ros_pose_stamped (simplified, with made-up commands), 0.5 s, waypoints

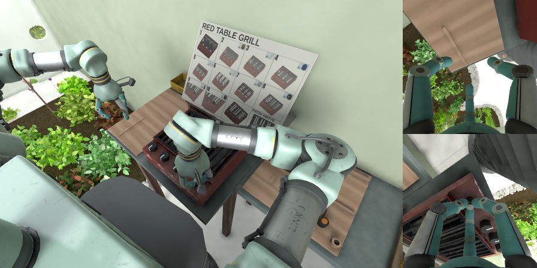R 333 4 105, 0 0 -100, -35 94 0, 8, tips 0 -12 146, 11 6 146, -10 5 146. L 412 420 140, 0 0 -100, -11 -99 0, 74, tips 0 45 147, 39 -22 146, -39 -23 146. Base. Camera 117 -200 676, 51 39 -77, 54 -84 -7
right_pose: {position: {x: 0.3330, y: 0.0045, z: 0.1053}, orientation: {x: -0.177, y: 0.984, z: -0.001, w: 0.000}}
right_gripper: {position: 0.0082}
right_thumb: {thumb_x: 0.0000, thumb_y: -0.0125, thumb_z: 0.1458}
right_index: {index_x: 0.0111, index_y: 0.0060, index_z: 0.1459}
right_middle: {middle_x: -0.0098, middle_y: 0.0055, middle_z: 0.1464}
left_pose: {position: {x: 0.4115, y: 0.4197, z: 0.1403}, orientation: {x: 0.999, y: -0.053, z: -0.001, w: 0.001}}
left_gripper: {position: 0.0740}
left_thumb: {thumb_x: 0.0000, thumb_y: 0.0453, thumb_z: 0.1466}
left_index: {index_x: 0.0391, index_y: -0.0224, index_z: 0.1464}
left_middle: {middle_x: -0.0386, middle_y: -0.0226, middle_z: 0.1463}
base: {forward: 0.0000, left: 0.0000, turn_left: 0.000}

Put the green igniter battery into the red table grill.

right_pose: {position: {x: 0.3331, y: 0.0041, z: 0.0979}, orientation: {x: -0.177, y: 0.984, z: -0.001, w: 0.000}}
right_gripper: {position: 0.0000}
right_thumb: {thumb_x: 0.0000, thumb_y: -0.0041, thumb_z: 0.1413}
right_index: {index_x: -0.0010, index_y: -0.0003, index_z: 0.1393}
right_middle: {middle_x: 0.0031, middle_y: -0.0016, middle_z: 0.1388}
left_pose: {position: {x: 0.4115, y: 0.4194, z: 0.1405}, orientation: {x: 0.999, y: -0.053, z: -0.002, w: 0.001}}
left_thumb: {thumb_x: 0.0000, thumb_y: 0.0454, thumb_z: 0.1465}
left_index: {index_x: 0.0398, index_y: -0.0223, index_z: 0.1470}
left_middle: {middle_x: -0.0385, middle_y: -0.0224, middle_z: 0.1462}
base: {forward: -0.0001, left: -0.0001, turn_left: 0.000}
